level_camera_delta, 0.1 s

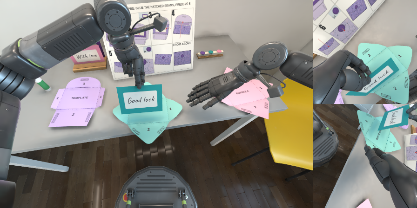R 236 434 277, 17 99 0, -99 17 -2, 30, tips 56 103 75, 27 144 97, 5 154 102, -18 145 97, -40 123 85. L -60 347 298, 7 85 -53, -5 -53 -85, 0, tips 15 -41 124, 23 -54 126, 6 -51 123, -10 -43 56, -22 -41 51. Base. Head 0 49. Camera 493, 0 85 53, 100 0 0

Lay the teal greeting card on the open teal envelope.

R501500500500500500499t500500501m500500500r500500500l500500500 L522503507499501504500t500491497i499503499m500504498r500500500l501501501 B500500500
